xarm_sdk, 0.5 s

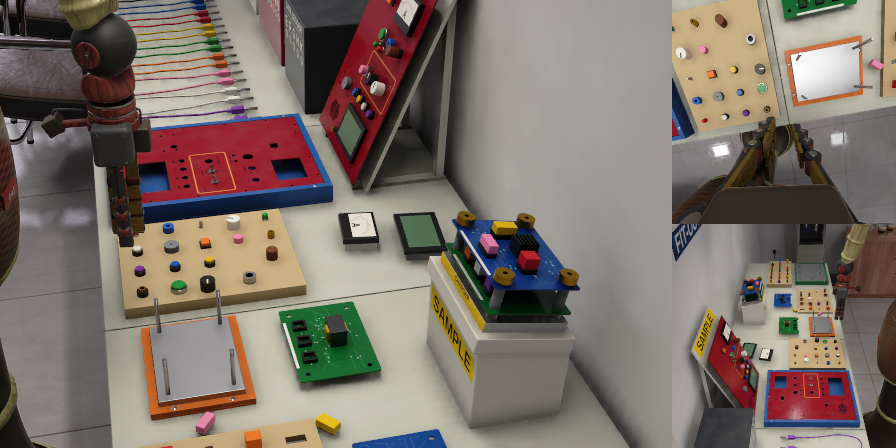R 415 -128 995, 0 0 -100, 12 -99 0, 25. Base. Camera 736 -1279 1744, -2 84 -54, 100 3 1
arm.set_servo_cartesian([414.7, -128.2, 994.8, -179.9, 0.2, 7.1])
arm.set_gripper_position(161)
base.move(0.0, 0.0, 0.0)

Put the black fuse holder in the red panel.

arm.set_servo_cartesian([413.5, -86.3, 904.9, -179.9, -0.2, 9.6])
base.move(0.2, 0.0, 0.0)
